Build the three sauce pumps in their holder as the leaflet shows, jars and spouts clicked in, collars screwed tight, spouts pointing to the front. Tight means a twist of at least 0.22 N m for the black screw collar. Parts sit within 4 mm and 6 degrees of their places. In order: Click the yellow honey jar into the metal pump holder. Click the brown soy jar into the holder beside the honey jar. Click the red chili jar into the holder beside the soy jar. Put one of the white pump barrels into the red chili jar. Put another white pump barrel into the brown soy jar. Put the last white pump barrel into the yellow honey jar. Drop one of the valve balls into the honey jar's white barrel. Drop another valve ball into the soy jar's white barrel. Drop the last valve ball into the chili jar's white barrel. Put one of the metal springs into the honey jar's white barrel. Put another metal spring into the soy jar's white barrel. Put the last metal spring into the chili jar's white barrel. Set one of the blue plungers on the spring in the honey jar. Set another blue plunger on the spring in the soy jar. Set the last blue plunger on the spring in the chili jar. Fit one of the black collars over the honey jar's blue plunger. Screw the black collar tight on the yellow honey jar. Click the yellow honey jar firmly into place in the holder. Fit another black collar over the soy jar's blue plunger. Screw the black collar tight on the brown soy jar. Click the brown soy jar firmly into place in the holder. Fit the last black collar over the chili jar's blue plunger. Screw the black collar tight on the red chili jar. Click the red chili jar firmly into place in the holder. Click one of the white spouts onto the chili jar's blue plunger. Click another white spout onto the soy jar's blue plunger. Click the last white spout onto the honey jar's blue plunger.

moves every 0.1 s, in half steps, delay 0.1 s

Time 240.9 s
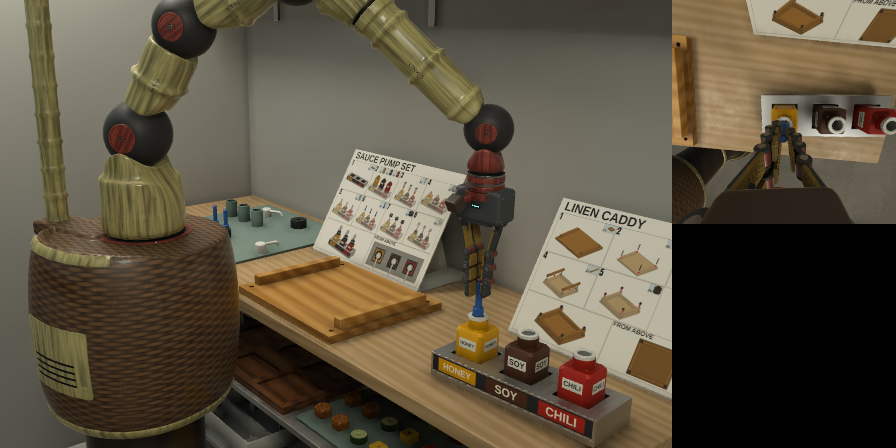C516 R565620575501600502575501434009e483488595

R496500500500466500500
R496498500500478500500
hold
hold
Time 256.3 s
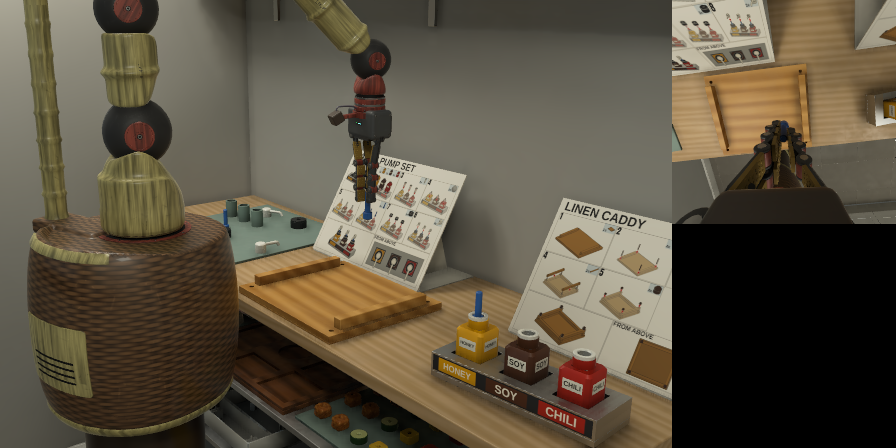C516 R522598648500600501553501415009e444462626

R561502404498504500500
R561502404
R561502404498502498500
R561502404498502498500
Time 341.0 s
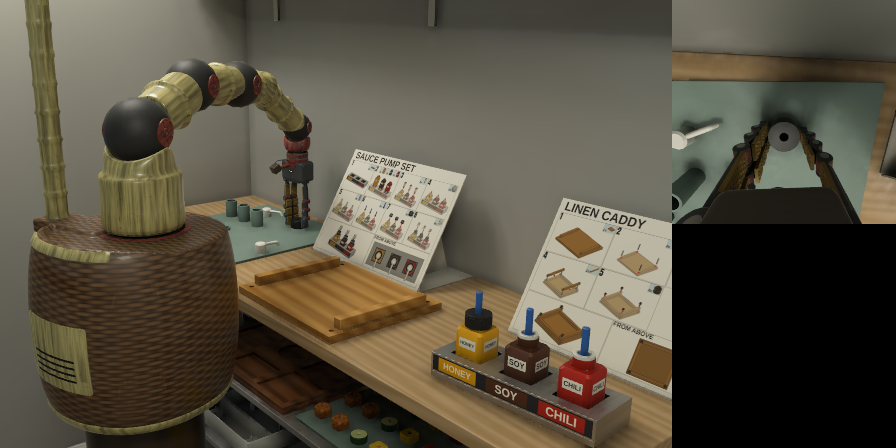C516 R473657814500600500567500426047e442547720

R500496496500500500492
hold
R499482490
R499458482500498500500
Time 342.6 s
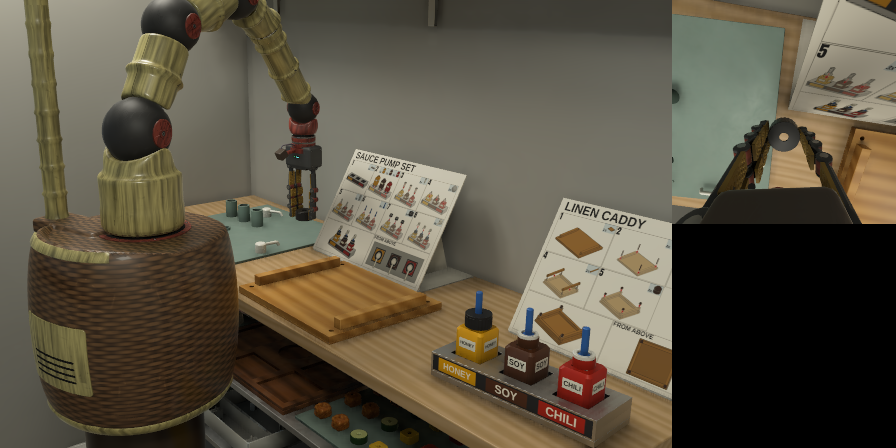C516 R482635757500600501576501434046e446494688

R549482399498492500500
R551482399498494500500
R551482399498494500500
R551482397498494500500
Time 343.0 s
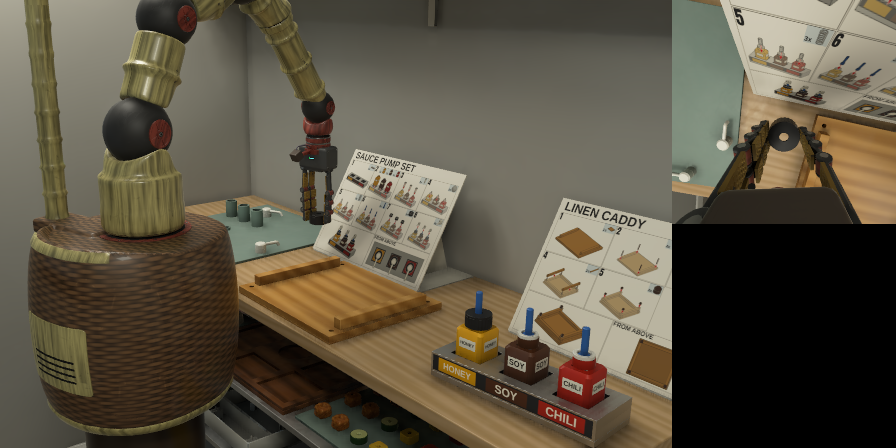C516 R493632736500600501579501438046e450486676

R551482397498494500500
R551480399498494500500
R549482399498494500500
R549482399498494500500
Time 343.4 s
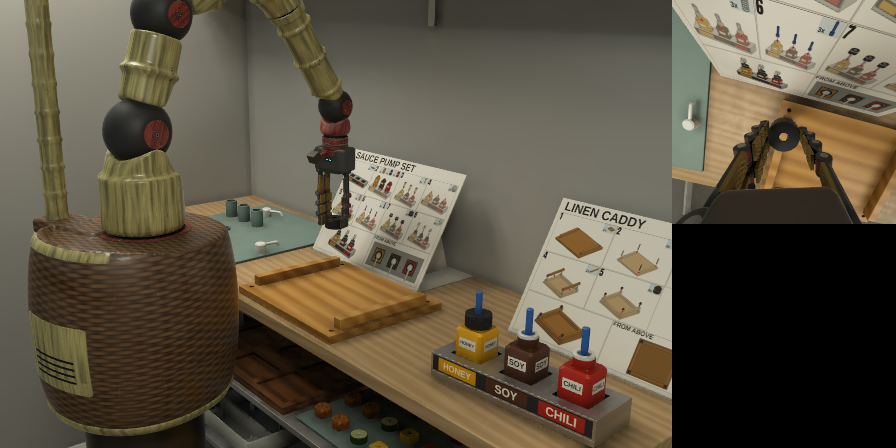C516 R503629714499600501582501442046e454481663

R551482399498494498500
R551480399498492498500
R549482399498492500500
R551482399498494500500
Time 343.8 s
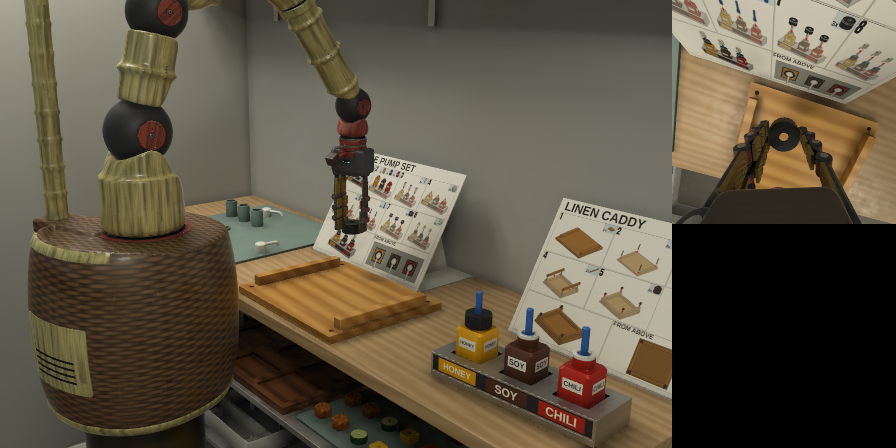C516 R514625693500600501584501447046e458477652

R551482399498494500500
R551480401498494498500
R549482401498494498500
R549482401498494500500
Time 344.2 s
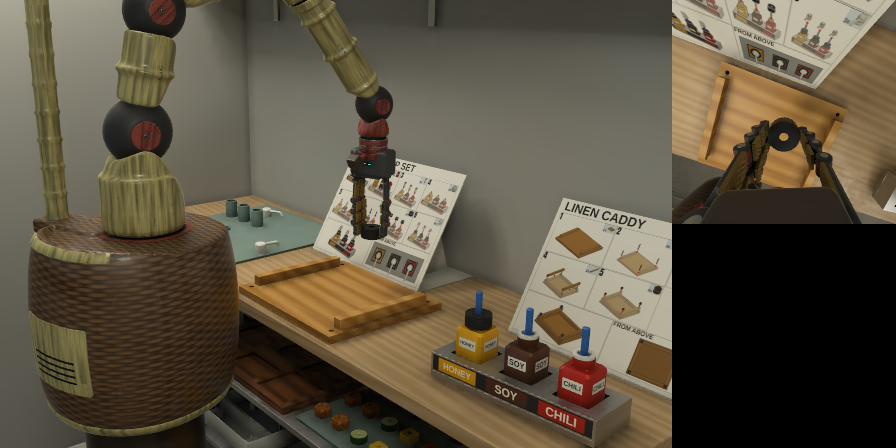C516 R524622672500600501587501450046e461475641

R549482399498494500500
R551480399498494498500
R549482401498494498500
R549480401498494500500
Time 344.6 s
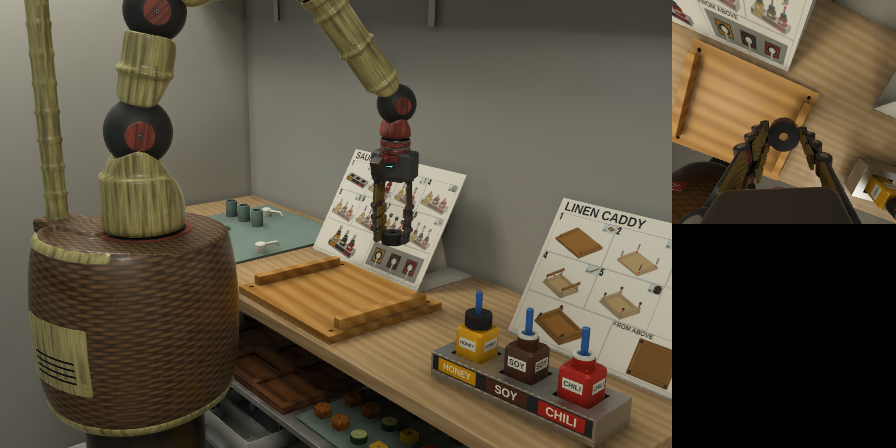C516 R535619651500600502589501454046e465474631

R549482401496494500500
R549482399498494500500
R549480399498494498500
R549480399498492498500
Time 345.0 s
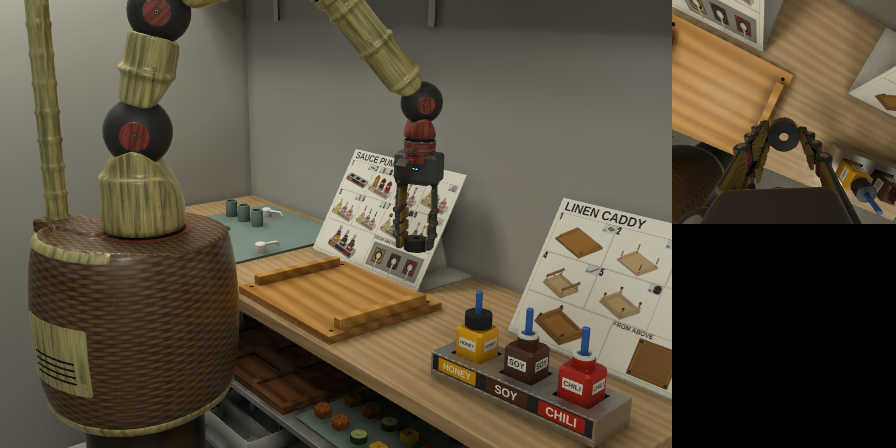C516 R545616630499600501591501458046e469475621

R549482401498492500500
R549482401498494500500
R549482399498494498500
R549482399498494498500
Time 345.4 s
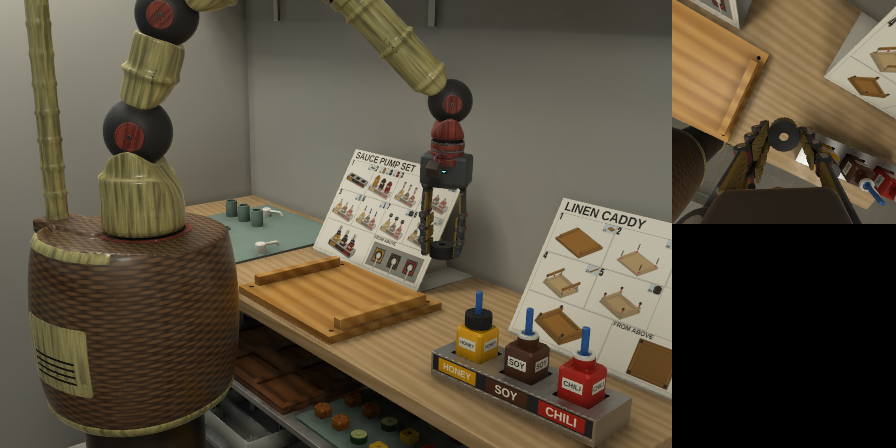C516 R556613609499600501593501463046e474478612

R547480399498494498500
R545482401498494500500
R547480401498494500500
R547482401498494498500
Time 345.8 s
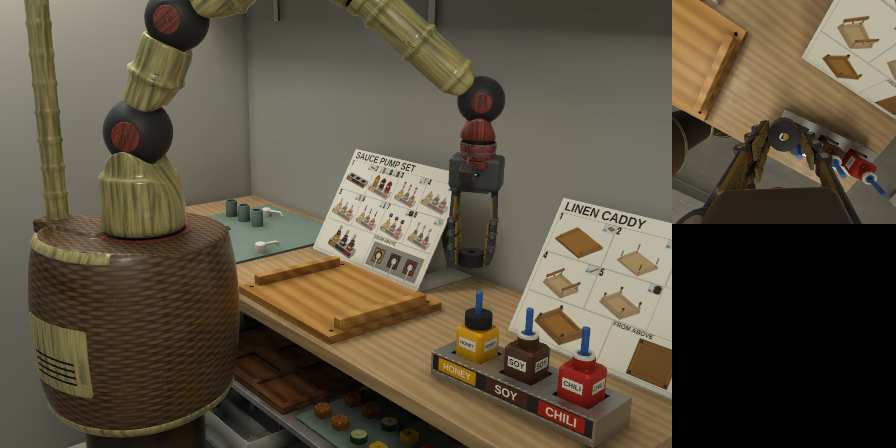C516 R566610588499600501595501468046e480483602

R549482401498494498500
R547482401498494498500
R545484401498494498500
R543496403500494498500
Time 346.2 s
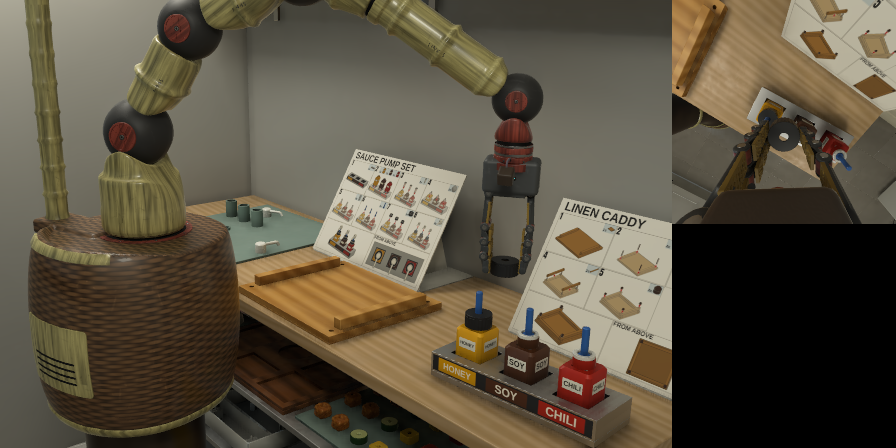C516 R577607567500600500596500472046e487490592

R538510417500494500500
R522532449
R507540480
R498526500
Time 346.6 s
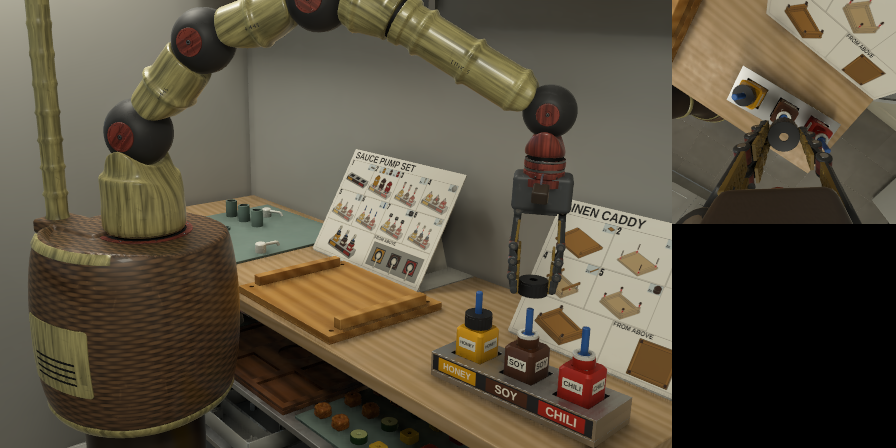C516 R583613554499600501597501475046e493499586

hold
hold
hold
hold
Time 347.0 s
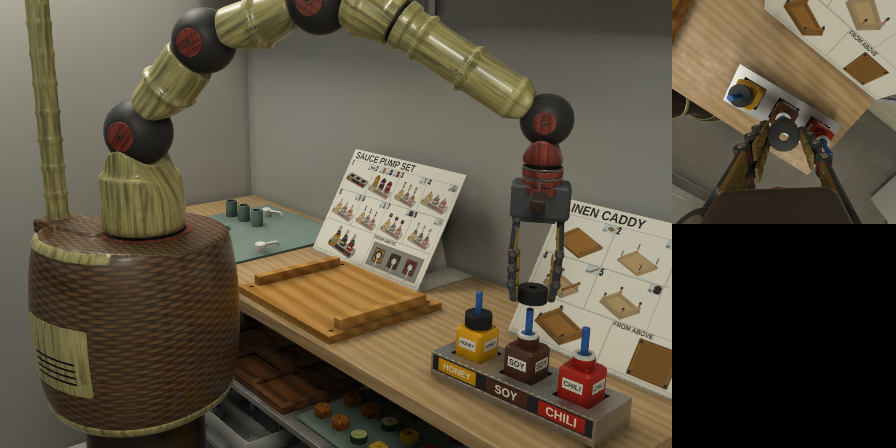C516 R583613555500600500597500475046e493500586

hold
R496496502
R494496504
hold
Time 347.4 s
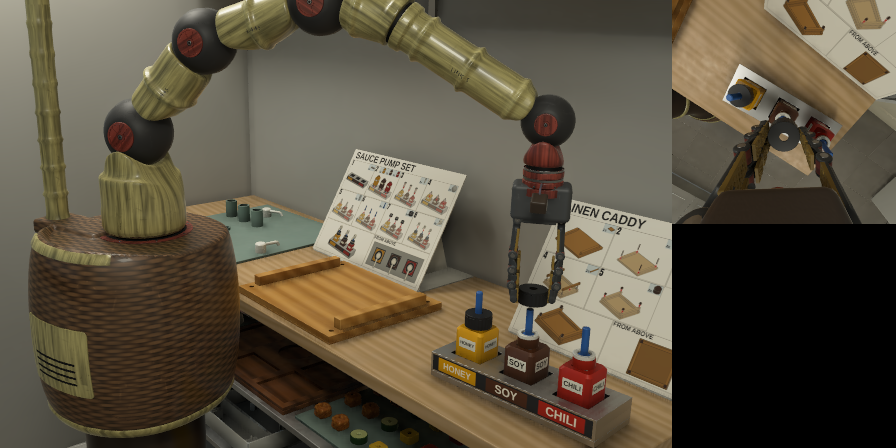C516 R583614555500600500597501474046e493499586

hold
hold
R496516500
R496532500
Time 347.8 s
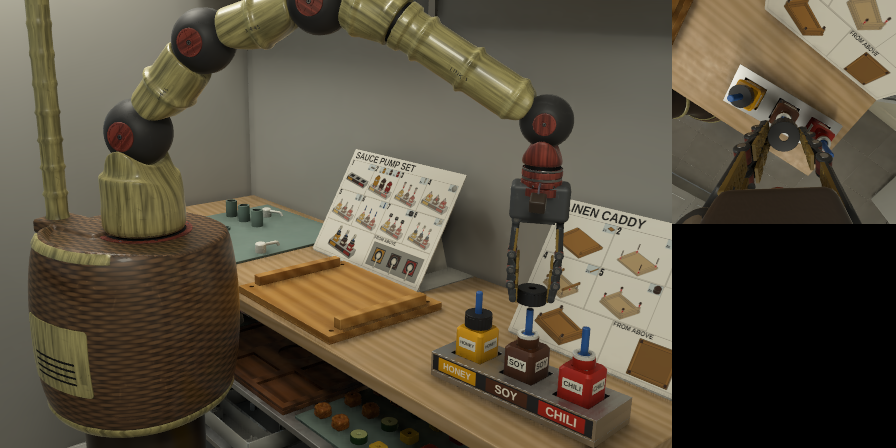C516 R583615555500600500597501475046e493500586

R496538500500498498500
R500526498
R496516500500496500500
R496506500500494500500
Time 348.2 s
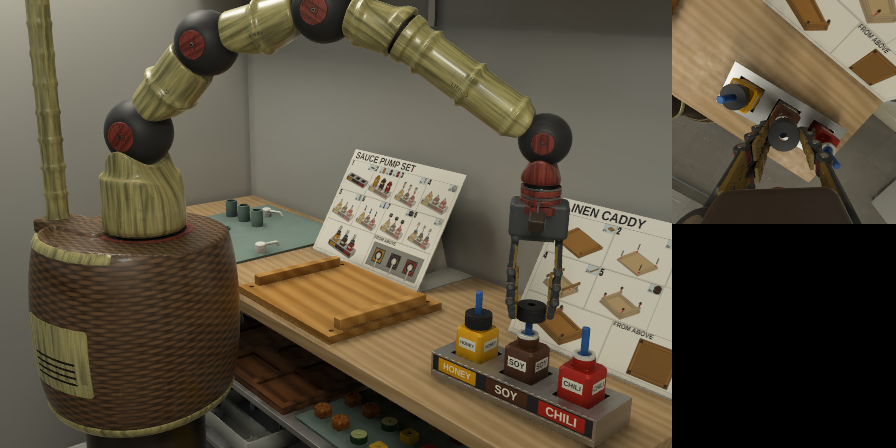C516 R583622555500600500597500476046e495503585

R496500500498492500500
R496498500500492500500
R496498500500492500500
R498500500500494498500
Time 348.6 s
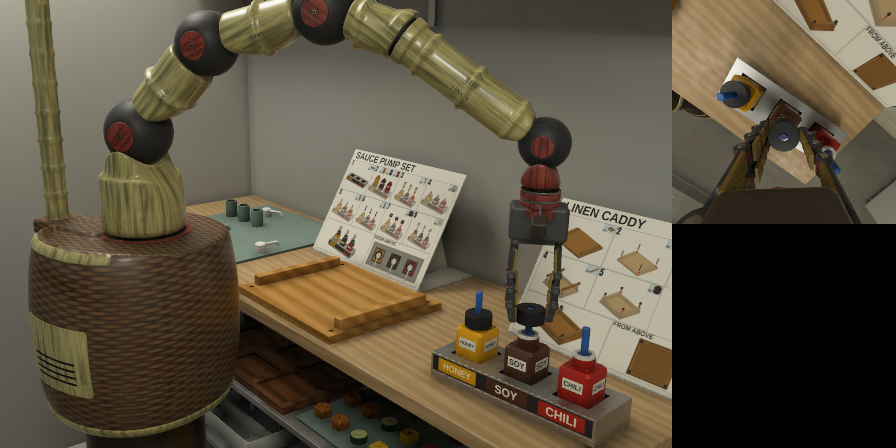C516 R583623555499600500598501482046e495504585

R498500500500494498500
R496498500500492500500
R496498500500492500500
R496500500500492500500
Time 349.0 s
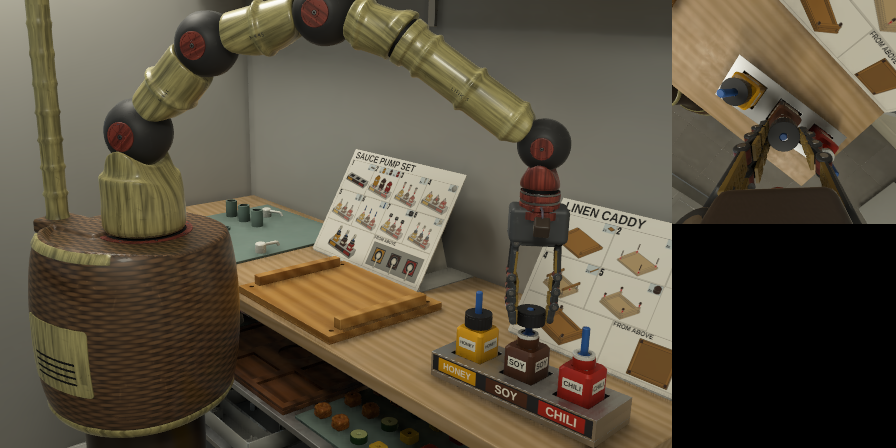C516 R583623555500600500599500487046e495504585

R496500500500494500500
R496500500500494500500
R498508500
R496516500500494500500
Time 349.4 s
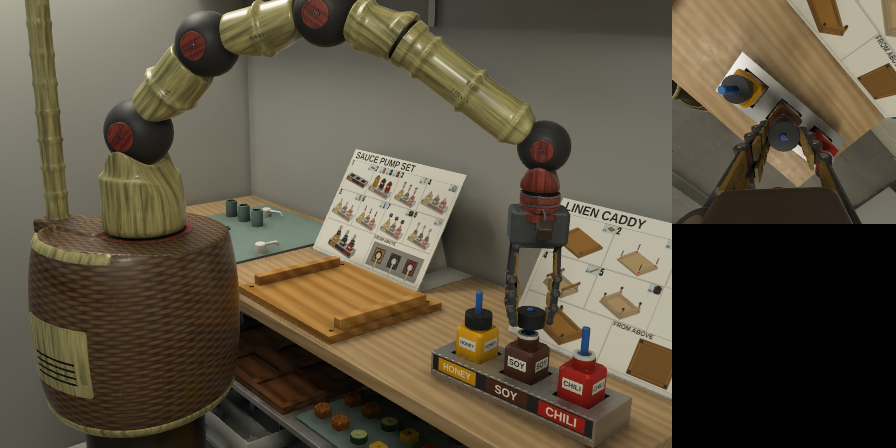C516 R583625555500600500600500491046e495505585

R496514500500482500500
R498506500500470498500
R498502500500464498500
R496502500500462500500
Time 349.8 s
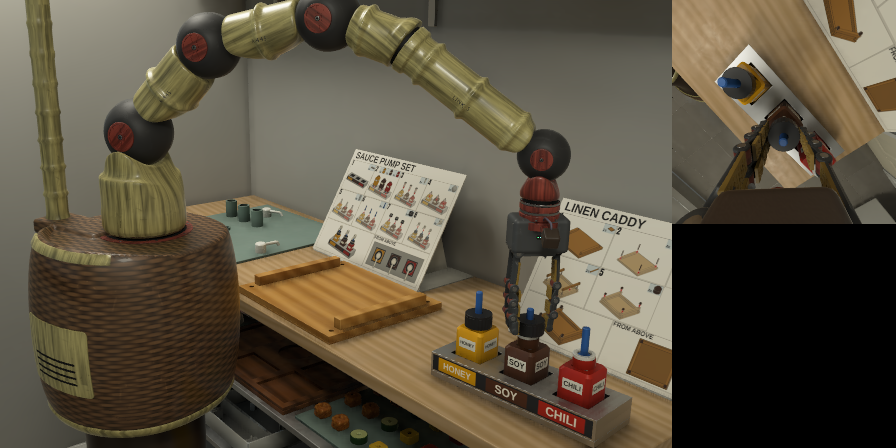C516 R583628555500600500599500510046e496506585

R496502500500462500500
R498502500500464500500
R498502500500464500500
R498502500500462500500
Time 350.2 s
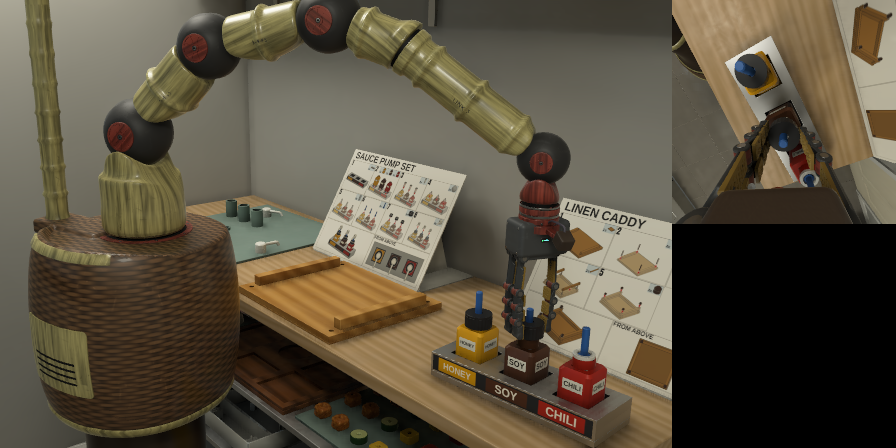C516 R583629555500600500593501537046e497507585

R496502500500462498500
R496500500500462498500
R496500500500462500500
R498500500500464500500
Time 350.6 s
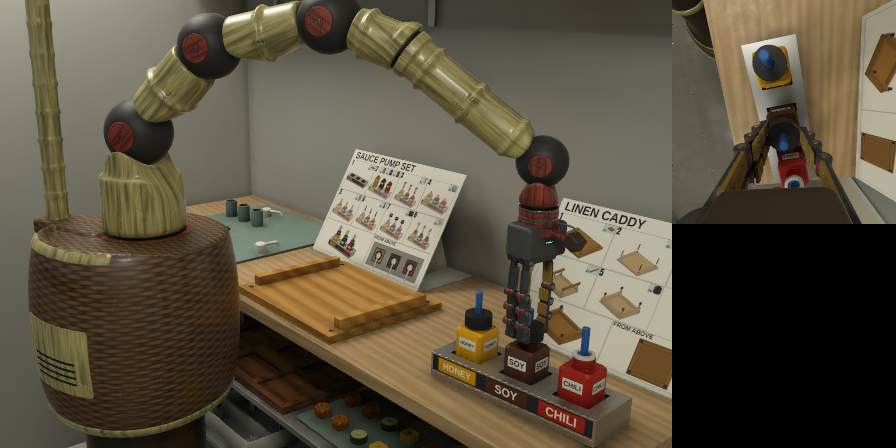C516 R583630555500600500579500561046e497507585

R498500500500464500500
R498498500502464500500
R496498500500478500500
R498500498
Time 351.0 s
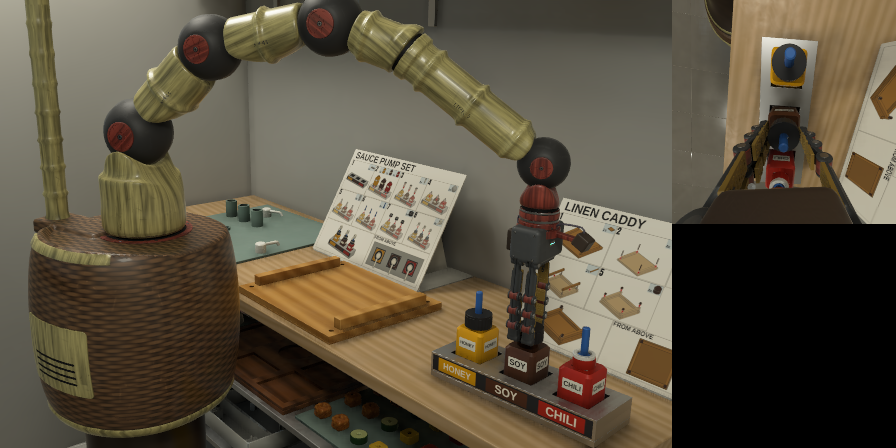C516 R583631555500600500565500576046e497508585

R498500498
R498500498500494500500
hold
hold
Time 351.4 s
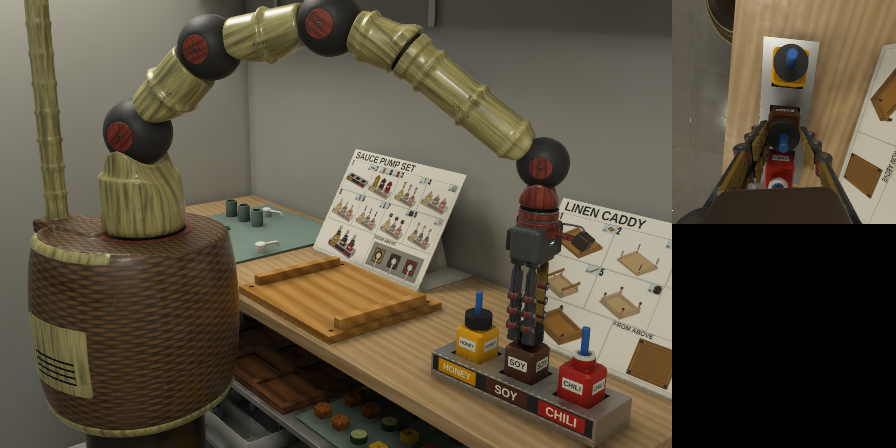C516 R583631555500600500564500577046e497508584

R498500498500536500500
R496500498498578500500
R494500500498600500500
R494500500498604500500
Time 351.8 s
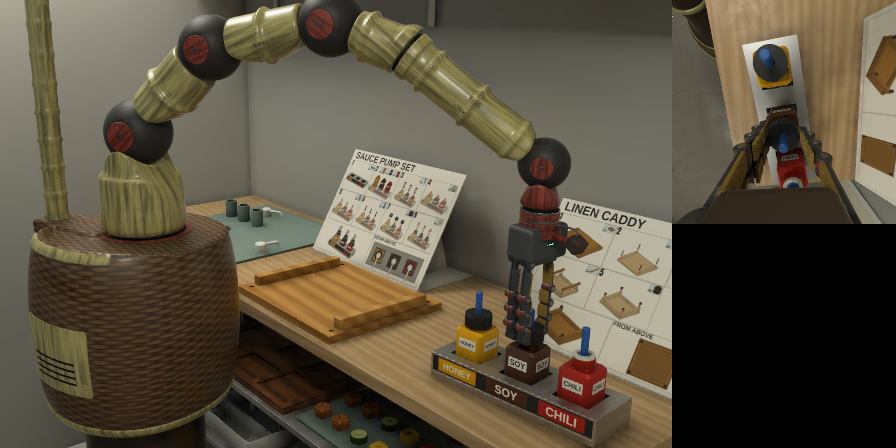C516 R583631555500600500591500541046e497508584

R494500500500604500500
R494500500500604500500
R494500500498604500500
R494500500498604500500
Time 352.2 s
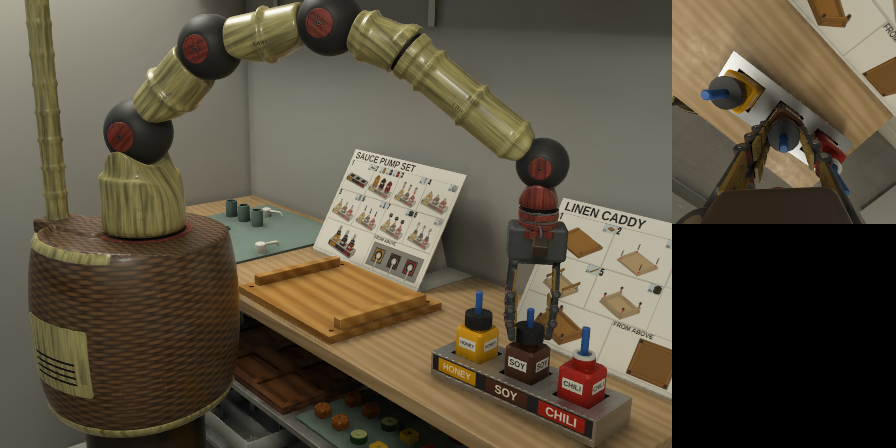C516 R583631555500600500595500468046e497508584

R494500500500604500500
R494500500500604500500
R494500500500604500500
R494500500500604502500
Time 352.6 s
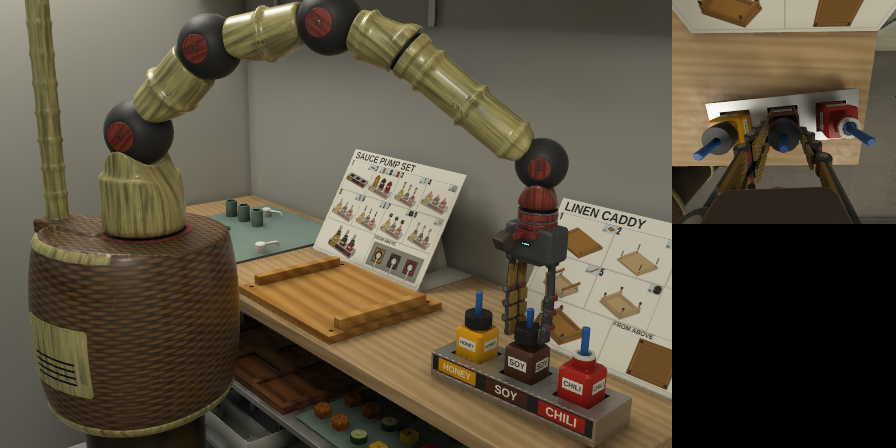C516 R583631555501600500547500412046e497508584

R494500500500604502500
R496500502500604500500
R496500502500604500500
R496500502500604500500
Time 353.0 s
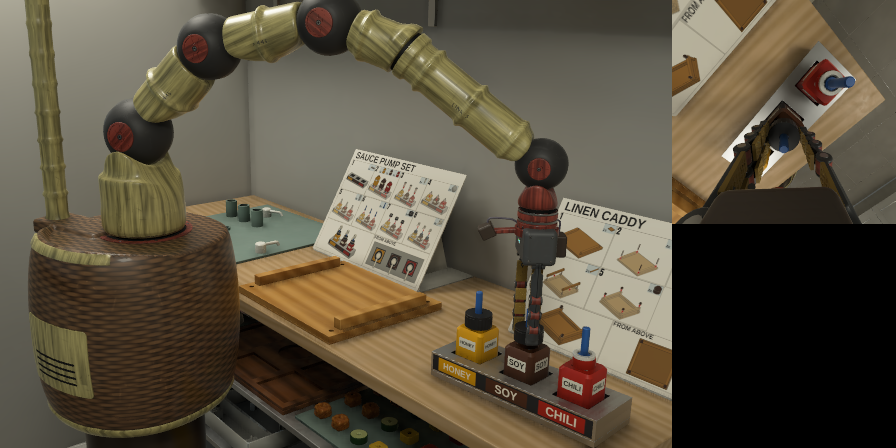C516 R583631555500600500474500403046e497508584

R496500502500604500500
R496500502500604500500
R496500502500604500500
R496500502500604500500
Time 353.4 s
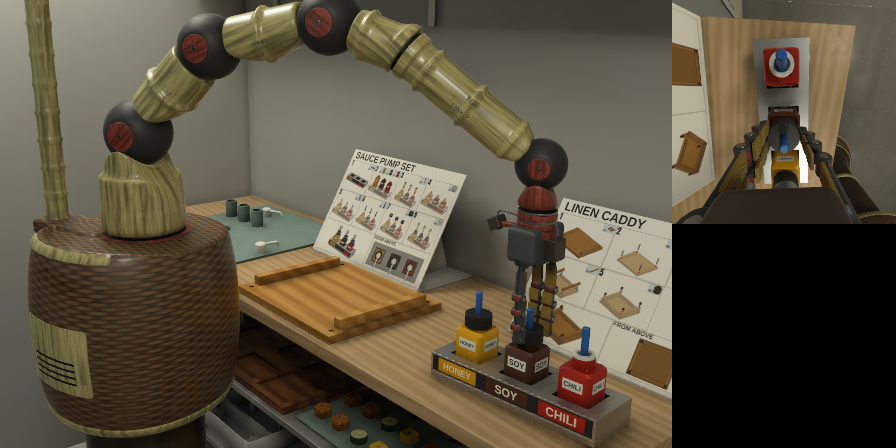C516 R583631555500600500415500447046e497508585

R496500502500604500500
R496500502500604500500
R498500502500604500500
R498500502500604500500
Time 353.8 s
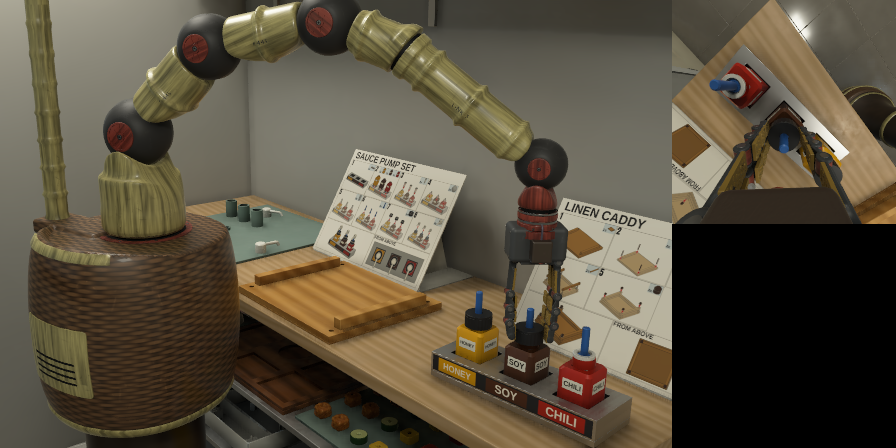C516 R583631555500600500402500520046e497508585

R498500500500604500500
R498500500500596500500
R496500500500562500500
hold
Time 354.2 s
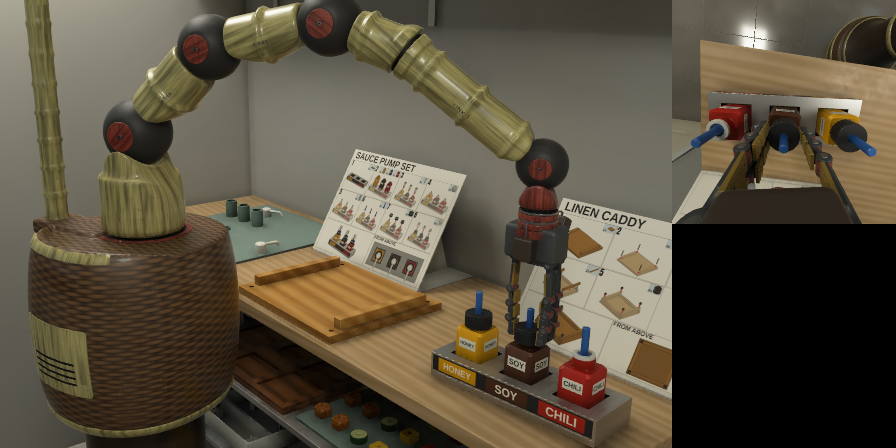C516 R583631555500600500432500573046e497508585

R496498500500506500500
hold
hold
R496498500500500500510
R496498500500500500509
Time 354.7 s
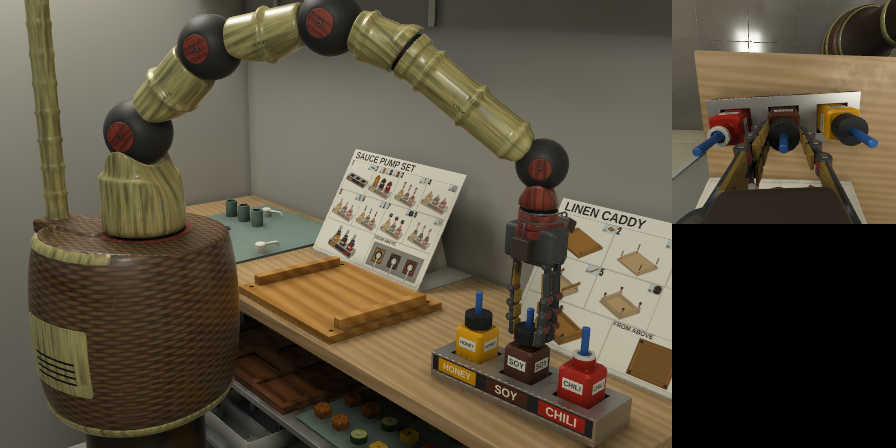C516 R583631555500600500434500575046e497508585

hold
R498498500
hold
hold
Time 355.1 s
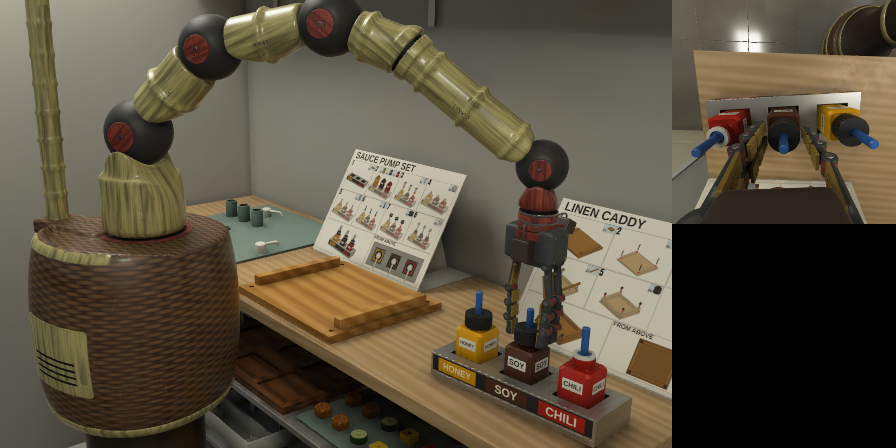C516 R583632555500600500434500575056e497508585

R496496500500494500500
R496496500502458500500
R496496500502420500500
R496496498500402500500
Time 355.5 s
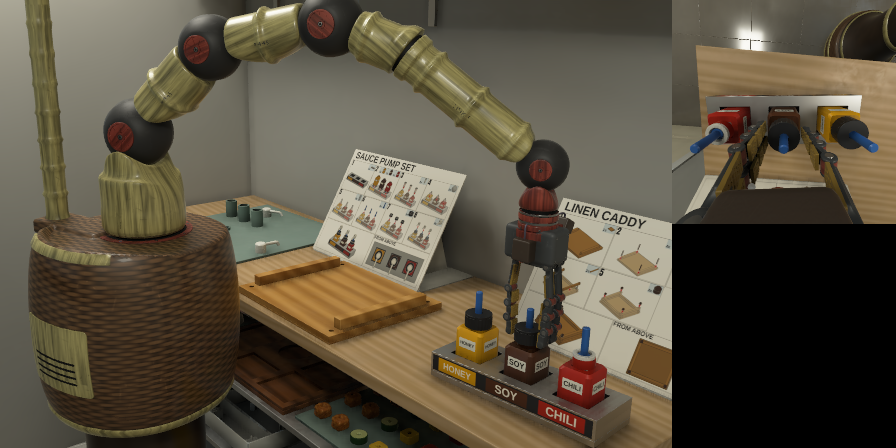C516 R583632555500600500420500560055e497508584

R496496500500398498500
R496496500500398498500
R496494500500398500500
R496496500500398500500
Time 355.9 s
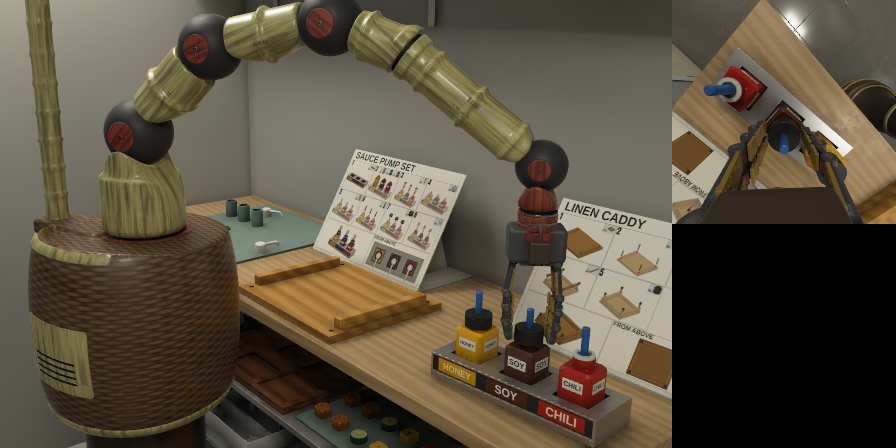C516 R583632555500600500401500490055e497508585

R498496500500398500500
R498496498500398500500
R498496500500398500500
R496496500500398500500
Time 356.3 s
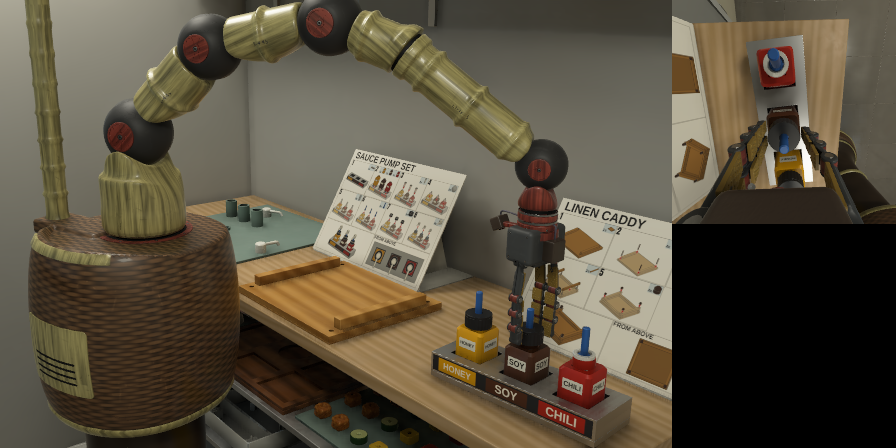C516 R583631555500600500434500425055e497508585

R496496500500398500500
R496496500500398500500
R496496500500398500500
R498496500500398500500
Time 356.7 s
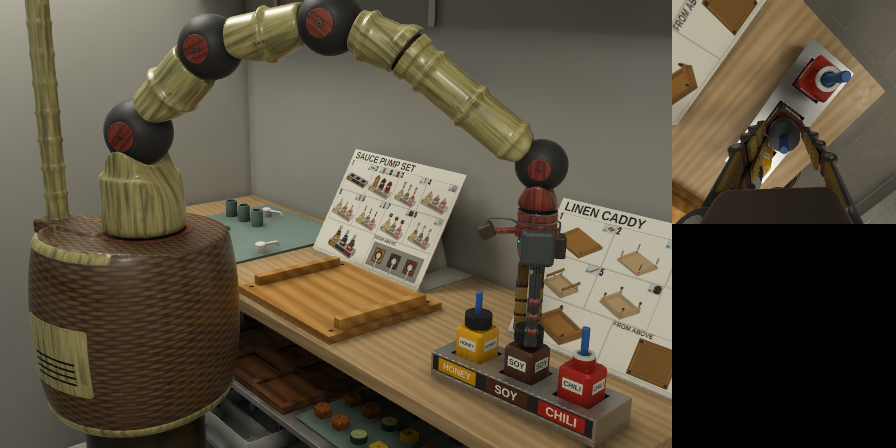C516 R583632555500600500503500400055e497508585

R498496500500398500500
R498496500500398500500
R496496500502398500500
R496496500502398500500
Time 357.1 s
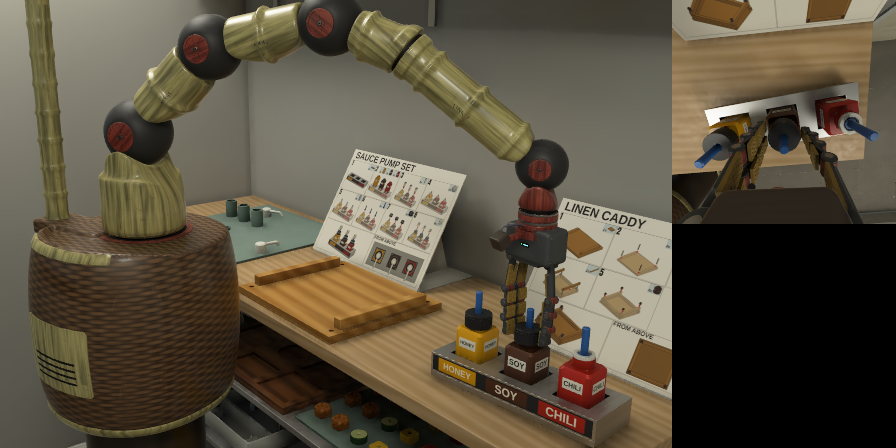C516 R583631555500600500571500429055e497508584

R496496500500398500500
R498496500500398498500
R498496500500398498500
R496496500500398500500
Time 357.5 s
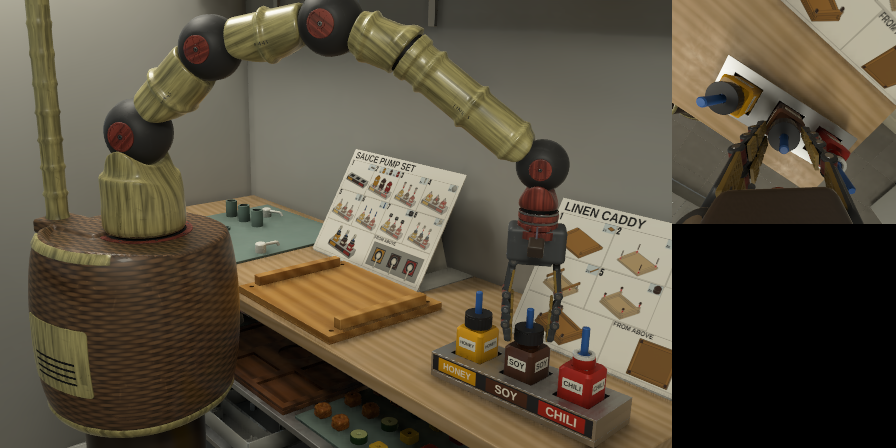C516 R583632555500600500600500497055e497508584

R496496500500398500500
R496496500500398500500
R496496500500404500500
R498496500500438500500
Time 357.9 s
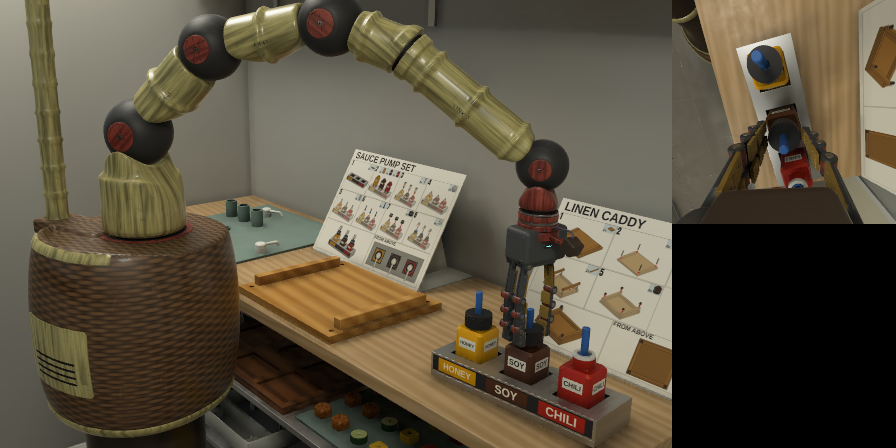C516 R583632555500600500576500566055e497508585

R498496500
hold
hold
hold
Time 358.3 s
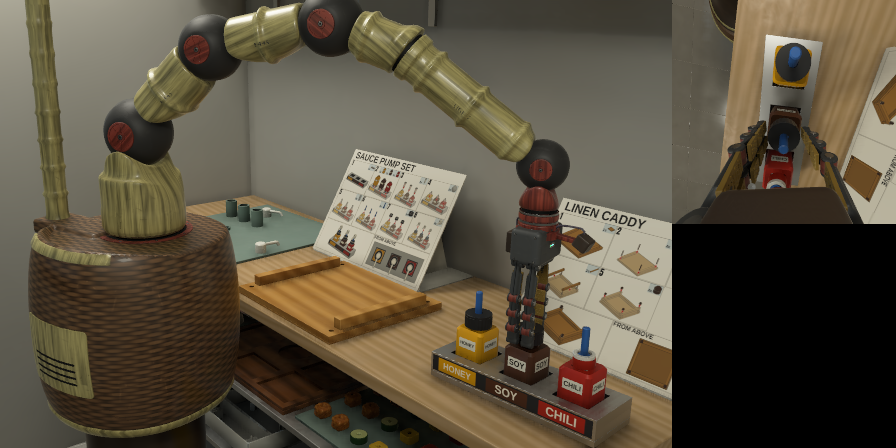C516 R583632555500600500562501578055e497508585

R496494500
R494494500
hold
hold
hold
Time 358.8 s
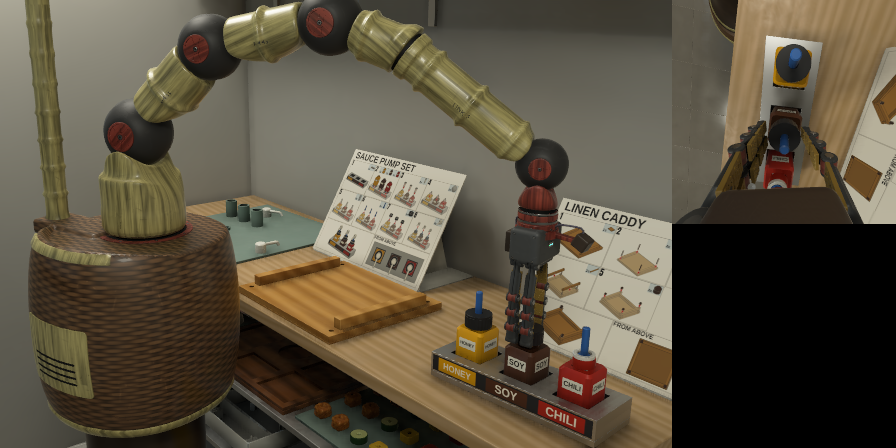C516 R583631555500600500563500578055e497508585

R498496500500500500490
hold
hold
hold
hold
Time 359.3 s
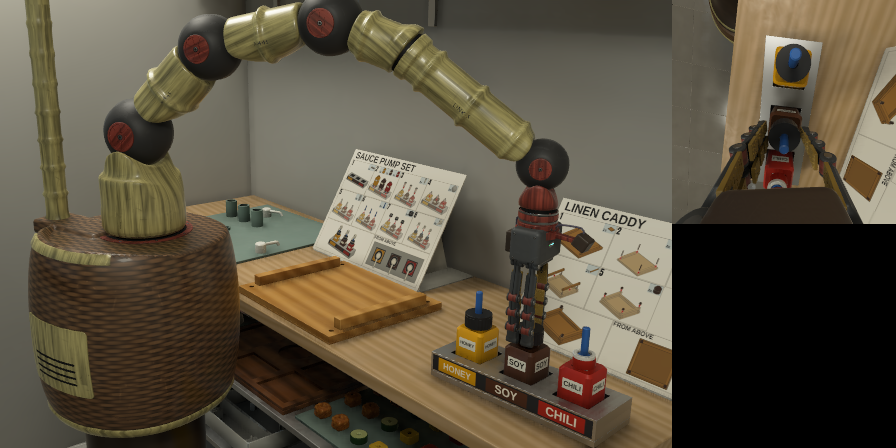C516 R583631555500600500563501578047e497508585

hold
R494496500500522498500
R496496500500562498500
R496496500500592500500
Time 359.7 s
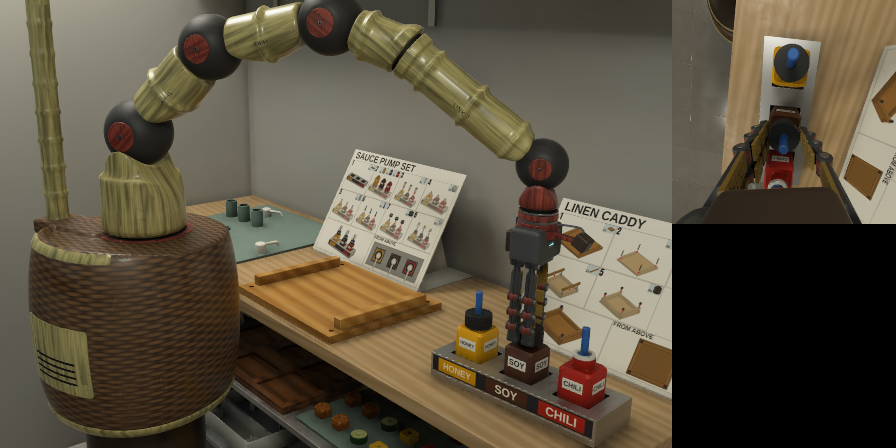C516 R583631555500600500571500570047e497507585

R496496500500602500500
R494496498500602500500
R494496498500602500500
R496496500500602500500
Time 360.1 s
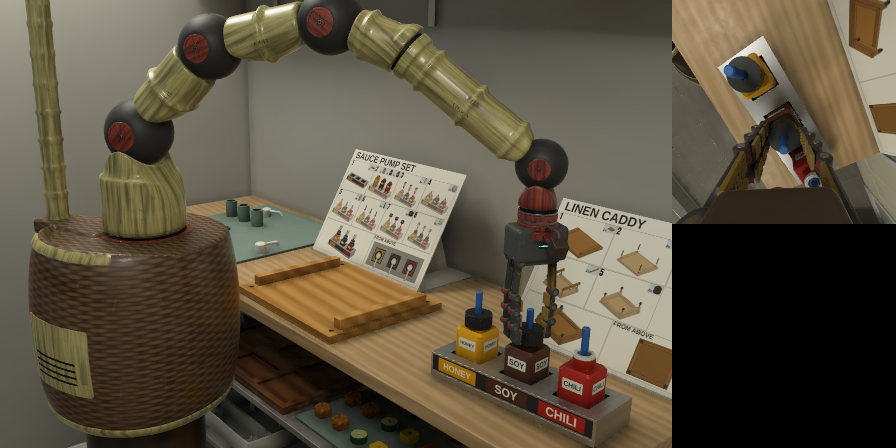C516 R583631555500600500600500504047e497507585

R496496500500602500500
R496498500500602500500
R496498500500604500500
R498498500500604500500
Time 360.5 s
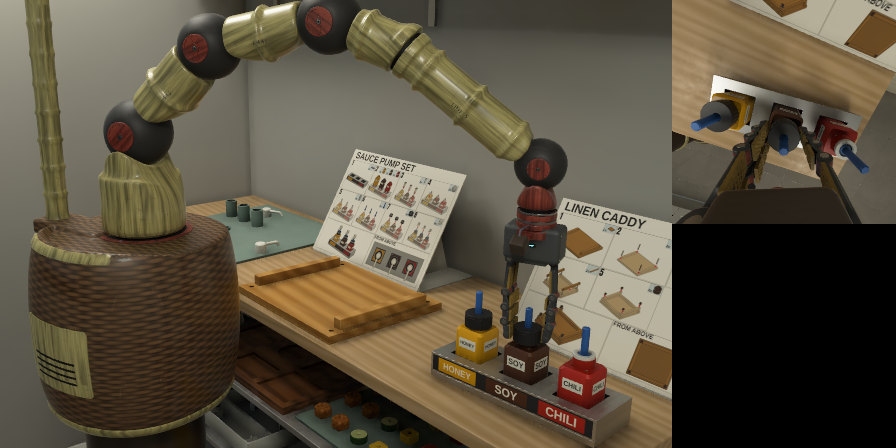C516 R582631555500600500576500435047e497507585

R498498500500602500500
R498498500500602500500
R496498500500602500500
R496498500500602500500
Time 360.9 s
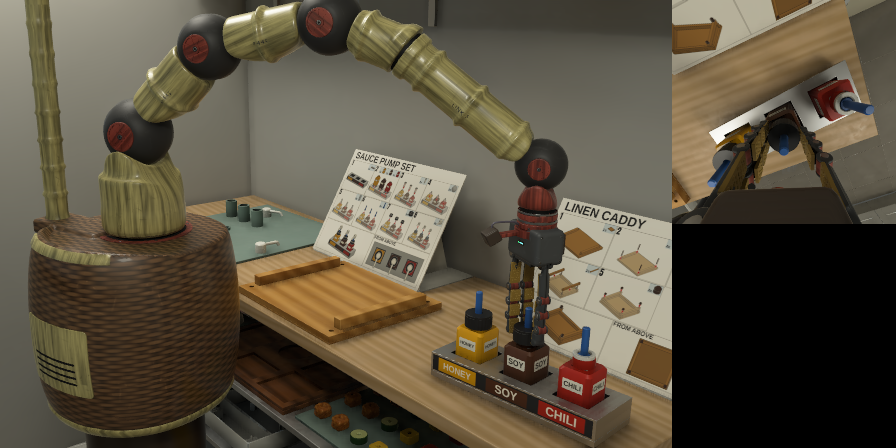C516 R583631555500600500511500401047e497508584

R496498500500602500500
R496498500498602500500
R496498500498602500500
R496498500500602500500
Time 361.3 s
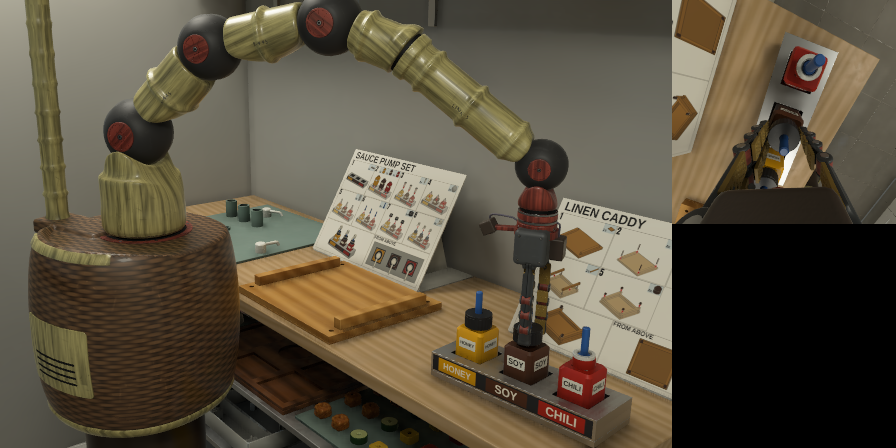C516 R583631555500600500440500420047e497508585

R496498500500602500500
R496498500500602500500
R496498500500602500500
R496498500500604500500
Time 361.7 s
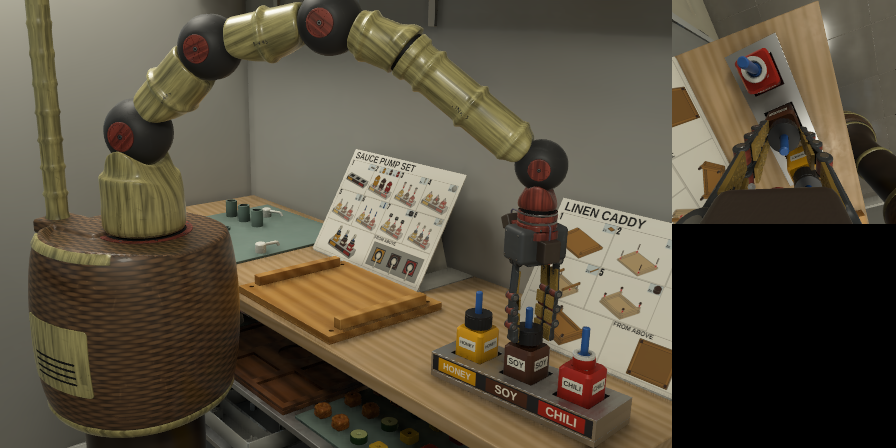C516 R583631555500600500402500482047e497508584

R496498500498604502500
R496498500500602502500
R496498502500602500500
R496498500500580500500
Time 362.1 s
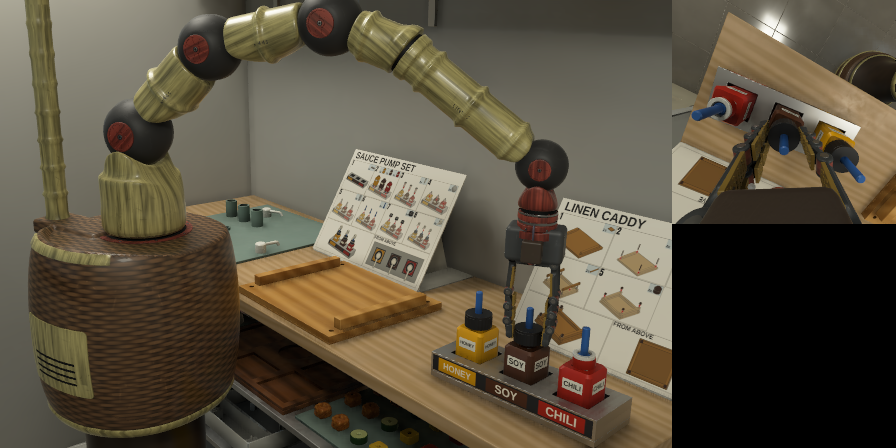C516 R583632555500600500416500555047e497508584

R496498500500540500500
hold
hold
R496496500500498500508
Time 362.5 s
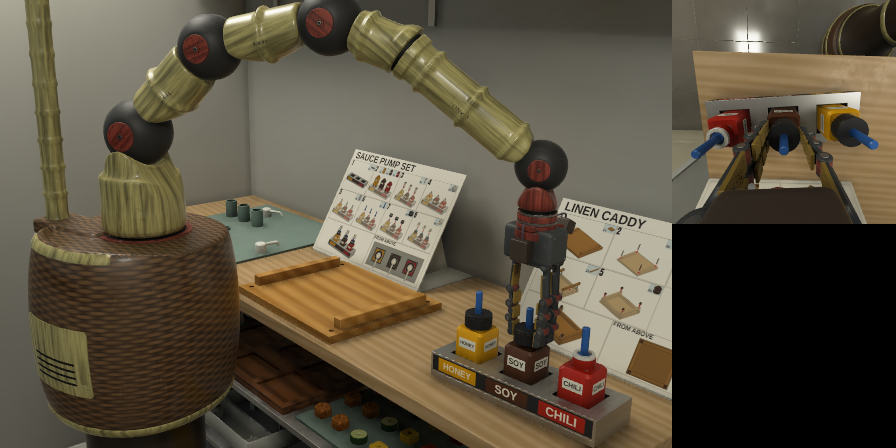C516 R583632555500600500434500575047e497508584

hold
hold
R498496500500500500500
hold
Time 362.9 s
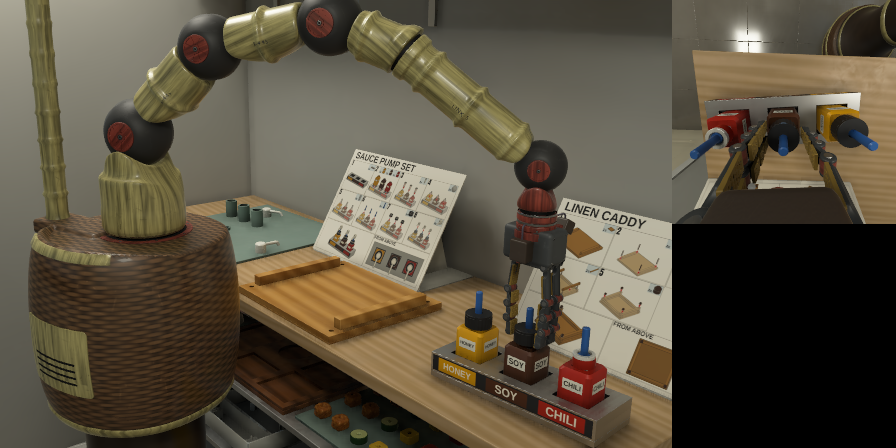C516 R582632555500600500434500575055e497508584

hold
R496496500500494500500
R496496500500458500500
R496496500500420500500
